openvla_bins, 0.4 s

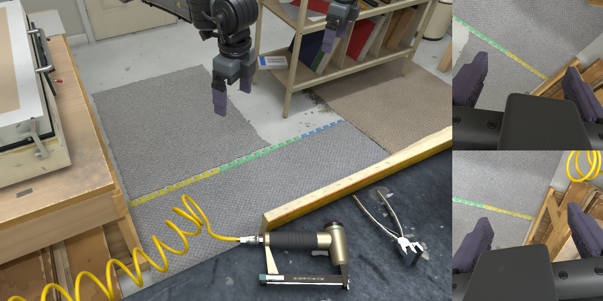R 17 -123 811, 0 68 73, -57 60 -56, 94. L 322 -328 1030, 0 69 73, -57 60 -56, 94. Base. Camera 733, 0 -68 -73

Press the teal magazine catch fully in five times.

128 128 128 128 128 128 255 128 128 128 128 128 128 255 178 76 159
